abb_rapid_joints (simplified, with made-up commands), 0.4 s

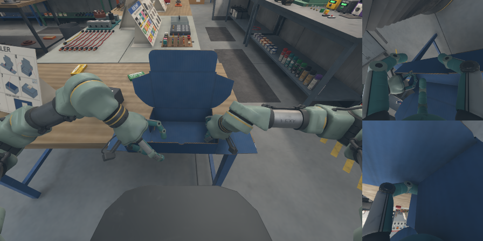R joints 80 41 -92 125 -158 91 156, 505 -121 7, 50 17 -85, 1 98 20, 0, tips 0 -11 130, 3 4 132, -6 5 132. L joints 69 44 -59 131 -118 98 142, 370 81 89, -1 -50 -86, 2 86 -50, 72, tips 0 45 147, 38 -22 147, -38 -22 146. Torso joints 255. Base. Head 0 46. Camera 103 0 491, 69 0 -72, 0 -100 0
T_ROB_R: MoveAbsJ [79.6,40.9,-91.5,125.3,-157.7,90.6,156.0], v10, fine, tool0;
T_ROB_R: g_MoveTo 0.1;
T_ROB_R: Set_thumb [0.0,-10.5,130.1];
T_ROB_R: Set_index [3.5,4.5,131.9];
T_ROB_R: Set_middle [-6.4,4.6,132.4];
T_ROB_L: MoveAbsJ [68.6,44.1,-59.0,131.4,-117.6,98.2,142.2], v10, fine, tool0;
T_ROB_L: g_MoveTo 72.4;
T_ROB_L: Set_thumb [0.0,44.5,146.8];
T_ROB_L: Set_index [38.0,-22.1,146.8];
T_ROB_L: Set_middle [-38.4,-21.8,146.2];
Set_torso [254.7];
Set_base [0.0,0.0,0.0];
Set_head [0.1,46.0];

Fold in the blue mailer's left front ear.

T_ROB_R: MoveAbsJ [78.3,40.4,-92.8,125.4,-161.6,90.7,157.8], v20, fine, tool0;
T_ROB_R: g_MoveTo 5.0;
T_ROB_R: Set_thumb [0.0,1.8,122.2];
T_ROB_R: Set_index [-13.0,-7.7,114.0];
T_ROB_R: Set_middle [11.8,-6.7,114.5];
T_ROB_L: MoveAbsJ [66.7,53.4,-56.4,130.3,-111.8,97.4,132.7], v150, fine, tool0;
T_ROB_L: g_MoveTo 73.1;
T_ROB_L: Set_thumb [0.0,44.3,146.8];
T_ROB_L: Set_middle [-38.7,-21.8,146.2];
Set_base [-0.1,0.0,0.0];
